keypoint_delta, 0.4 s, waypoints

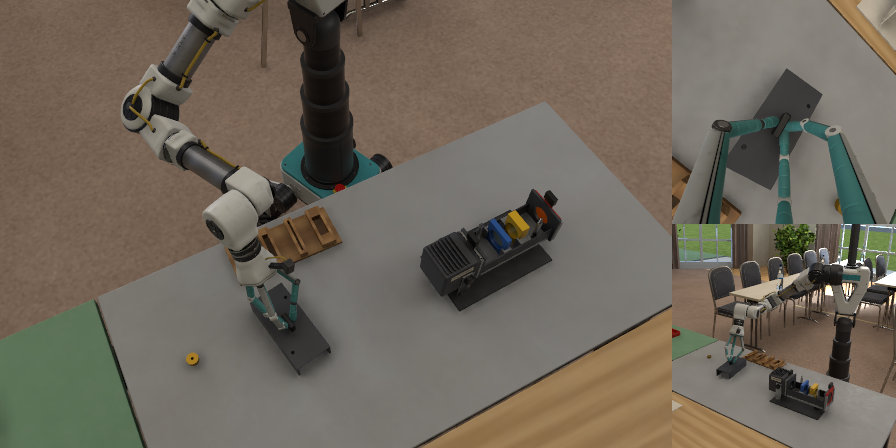R -141 1230 513, 29 89 -34, -76 0 -65, 6, tips 0 -15 199, 1 5 198, -7 5 197. Base. Camera 1291, -2 85 52, 100 3 0

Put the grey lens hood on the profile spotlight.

R500472501509498503495498492t500520492i481483489m518488491 B500500500
